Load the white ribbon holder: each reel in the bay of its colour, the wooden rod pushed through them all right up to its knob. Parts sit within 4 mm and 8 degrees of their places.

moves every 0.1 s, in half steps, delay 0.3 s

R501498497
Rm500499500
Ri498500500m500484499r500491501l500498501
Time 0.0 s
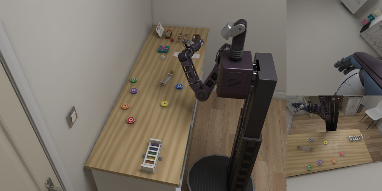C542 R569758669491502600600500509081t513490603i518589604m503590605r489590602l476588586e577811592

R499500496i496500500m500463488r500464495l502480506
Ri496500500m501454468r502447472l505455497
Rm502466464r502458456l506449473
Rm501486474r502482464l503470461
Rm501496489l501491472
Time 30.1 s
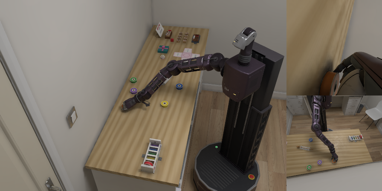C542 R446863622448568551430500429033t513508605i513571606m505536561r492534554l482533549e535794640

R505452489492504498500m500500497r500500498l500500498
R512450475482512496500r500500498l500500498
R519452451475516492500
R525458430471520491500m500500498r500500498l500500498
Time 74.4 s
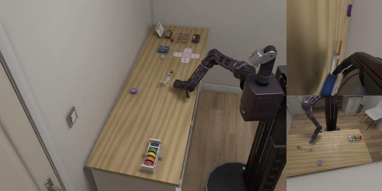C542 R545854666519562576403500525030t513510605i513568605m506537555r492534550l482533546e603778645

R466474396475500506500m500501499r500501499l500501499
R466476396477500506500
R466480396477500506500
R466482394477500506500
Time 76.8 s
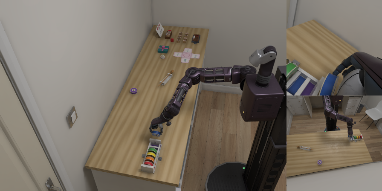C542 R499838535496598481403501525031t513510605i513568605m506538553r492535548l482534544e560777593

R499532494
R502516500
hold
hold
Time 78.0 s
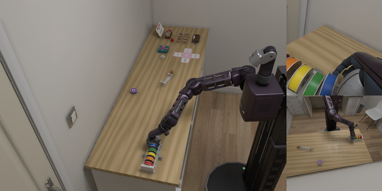C542 R495849522492594468403500524031t513510605i513568605m506538553r492535548l482534544e561788583

R504516511479500506500
R504516510483500505500
R503510506489500504500t500517498r500501499l500501499
hold
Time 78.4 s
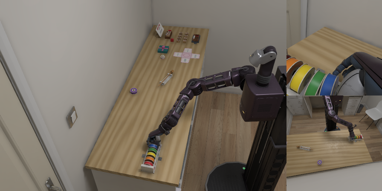C542 R495851523489590458403500524030t513510605i512568605m506538553r492535548l482534544e563791586

R502500500500500500500
R502500498
hold
hold
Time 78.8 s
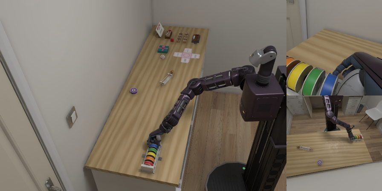C542 R495853524487585450403499524030t512510605i512568605m506538553r492536547l482534543e565794590

hold
Rt500508499i501492499
Rt500499500i500499500
Rt500498500i500502500
Rt500496500i500504500
Rt500490500i500510500m500499502r500500501l500500501
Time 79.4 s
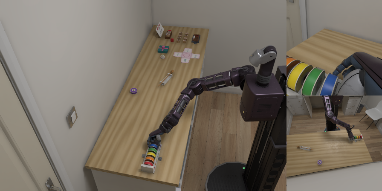C542 R495853524487586450403499524031t512510605i513568605m506538553r492536547l482535543e565794590

Rt500488500i500512500m500499506r500500503l500499504
Rt500492500i500508500m500498506r500499503
Rt500498500i500502500m500500506r500498505
Rr500499503l501499503
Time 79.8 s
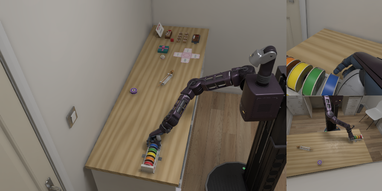C542 R495854524487586450403499524043t512502605i512577606m506537554r492536548l482534543e565794590

Rm500500503r499500503
R502490498r500500502l501499502
R502476498
R502460498r500500501l500500501
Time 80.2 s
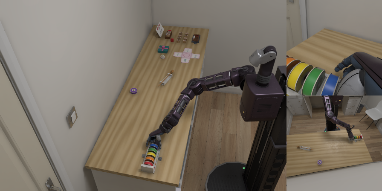C542 R495854524487586450403499524050t512497605i512581605m506537561r492535552l482533548e565794590

R504446497r500500501
R504442499
R502446500r500499501e492464514
R502462498
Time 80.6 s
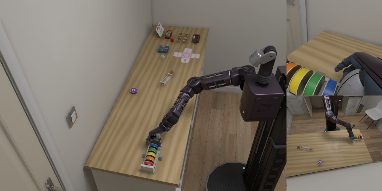C542 R495848524487586450403499524049t512497605i512581605m506536562r492535554l482532549e564792591

R502480498
hold
hold
hold
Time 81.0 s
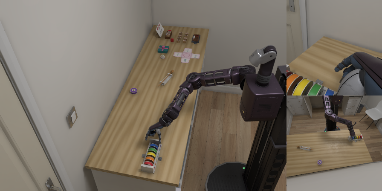C542 R495839524487586450403499524049t512497605i512581605m506536562r492534555l482532550e563786594

B500497502
B502488506
B504476513
B506464520
B507454525
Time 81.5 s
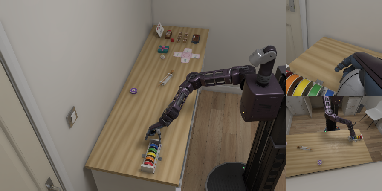C542 R495838524487586450403499524049t512497605i512581605m506536562r492534555l482532550e562786594

B508447529
B509442531
B510441533
B510443532
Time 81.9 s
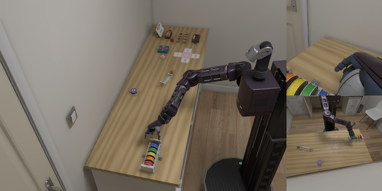C542 R494838529490586450402499519049t512497605i512581605m506536562r492534555l482532550e557786603

B509447529
B507453526
B506463520
B504474514
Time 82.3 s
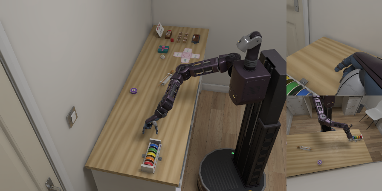C542 R490838539495586449400499509049t512497605i512581605m506536562r492534555l482532550e547786618

B502486507
hold
hold
hold
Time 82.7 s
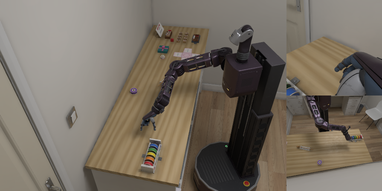C542 R487838546498586448400500503049t512497605i512581605m506536562r492534555l482532550e539786628

hold
hold
hold
hold
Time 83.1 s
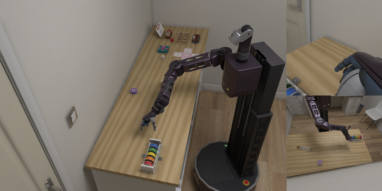C542 R488838545498586449400499503049t512497605i512581605m506536562r492534555l482532550e538786628

R502498498
R502492504508498502500
R499488514516494505500
R494484534524492507500
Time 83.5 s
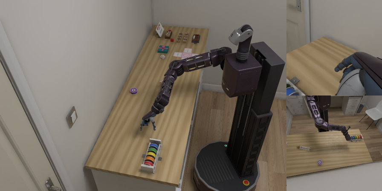C542 R487838546498586449400499503049t512497605i512581605m506536562r492534555l482532550e538786628

R490486554530490509500
R485488573534490510500
R480492587536488510500e496462540
R478496597538488510500e500462546
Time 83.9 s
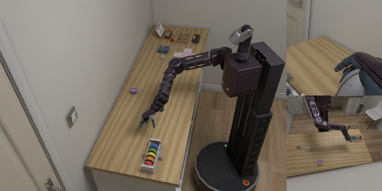C542 R486836551497591459400496498049t512497605i512581605m506536562r492534555l482532550e537782630

R477498601536488510500e502468546
R477500605536488512500e508476552
R479502605536488512500e510478550
R477504605536490510500
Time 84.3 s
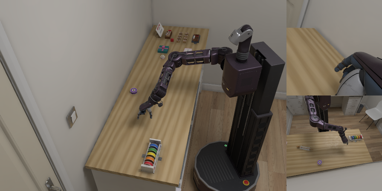C542 R482836571492598483401490488049t512497605i512581605m506536562r492534555l482532550e537775638

R477508603534490510500
R477508603532490509500
R479508605532490509500e514492543
R479510605534490510500e512490535
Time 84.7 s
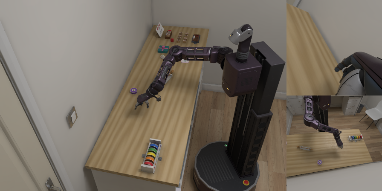C542 R476837594486599507403488477049t512497605i512581605m506536562r492534555l482532550e539770648

R477514605534490510500
R477514603534490510500
R479518603534490510500
R479520603536488512500e513508525
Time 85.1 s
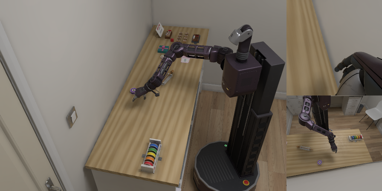C542 R471839617478593528406488467049t512497605i512581605m506536562r492534555l482532550e542769657

R479522603536488512500e515520525
R477524599536488512500e513534521
R482530593536490510500
R484534579534490510500
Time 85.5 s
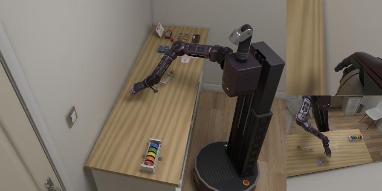C542 R466843640468582548410491457049t512497605i512581605m506536562r492534555l482532550e545770663

R489534564532490509500
R494532540526490509500
R497528520520494507500
R500516506
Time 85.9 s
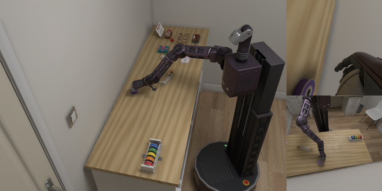C542 R462849659459565564414497448049t512497605i512581605m506536562r492534555l482532550e547777666

R502504500504498502500
hold
hold
R502518500500502500500
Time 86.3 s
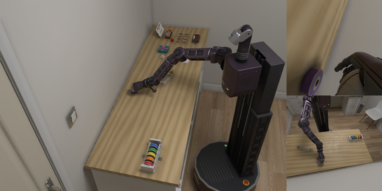C542 R461854663454556569417500445049t512497605i512581605m506536562r492534555l482532550e548783664

R500538500
R500546498
R502536498
R504520496
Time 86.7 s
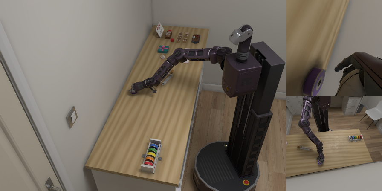C542 R461856664454556569417500445049t512497605i512581605m506536562r492534555l482532550e548785664

hold
R502500498
hold
hold
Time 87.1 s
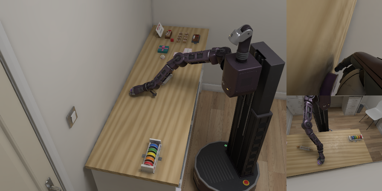C542 R461863664454556569417500445049t512497605i512581605m506536562r492534555l482532550e548791660

Rt500505500i500495500
Rt500511500i500489500
Ri500489500
Rt500509500i500491500
Rt500501500i500498500
Rt501507500i501493500m500500498r500500498l500501499
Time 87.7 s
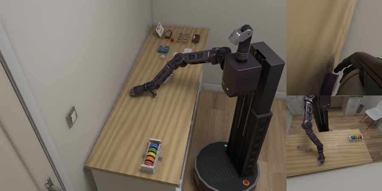C542 R461863664454556569417500445041t512502605i513575606m506536562r492534555l482532550e548792659

Rt501513499i501487499m500500497l501500498
Rt501514499i501487499r500500497l501500498
R502494498t501515498i501485498m500500497l501500498
R502476498t501515498i501484498m500500497r500500498l500500498
R502456494496502500500r500500498l500500498e497460520
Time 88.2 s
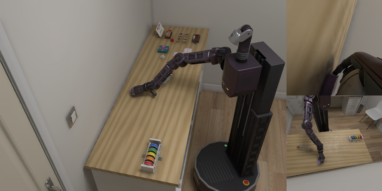C542 R461863664454556569417500445032t512508605i513569606m506536561r492534554l482533549e548791659

R507444476484508497500m500500497r500500498l500500498
R514446455474514495500
R521452429468516495500m500500497r500500498l500501498
R526458409466516494500
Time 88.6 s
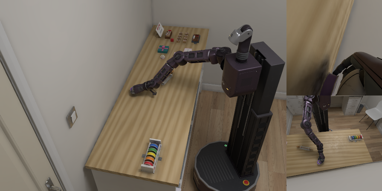C542 R461859663455557569416500445031t513509605i512569606m506536557r492533551l482533546e547788662

R529462397468516495500e488474489
R529468395470514495500m500501499r500501499l500501499e485478479
R531472393470514495500e483484473
R531476393470514495500
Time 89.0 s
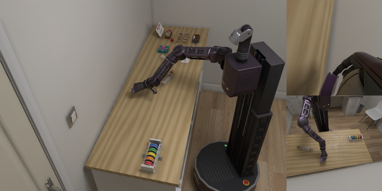C542 R465849650464572559411492455031t513509605i512569606m506536554r492533549l482534544e547779664

R531478393472514495500
R531480393472514495500t500515498m500501500r499501499
R531482391472512495500e482500455
R531484391472512495500e484500453
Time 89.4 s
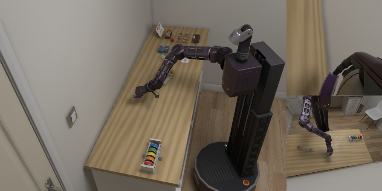C542 R471844627472585546406487467032t513509605i512569606m506537553r492534548l482535543e544776659

R531484391472514495500e484506447
R533486393472514495500e488510449
R533488391472512495500e489512443
R533490393472512495500e491512442
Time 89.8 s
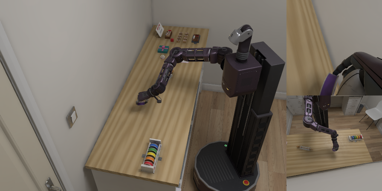C542 R477841604479593530403485479032t512509604i512569606m506538553r491535547l482535543e540776650

R531492393472514497500e493512436
R531492395472514497500
R533494391472512495500
R533498393470514495500
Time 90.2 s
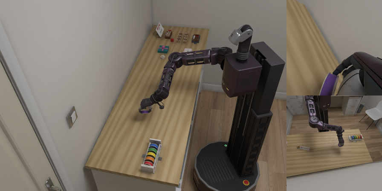C542 R483839581485598512401486492032t512509604i512569606m506538553r491535547l482535543e537778639

R533500393468514495500
R533502393468514497500e511522428
R531506397468516497500e515520427
R530512405466516494500
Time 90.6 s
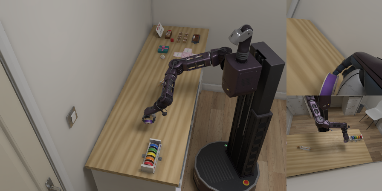C542 R489838559488599493401489505032t512509604i512569606m506538553r491535547l482535543e537782625

R525518427468514495500
R518524451472512497500
R509532474482508497500
R504534490490504500500
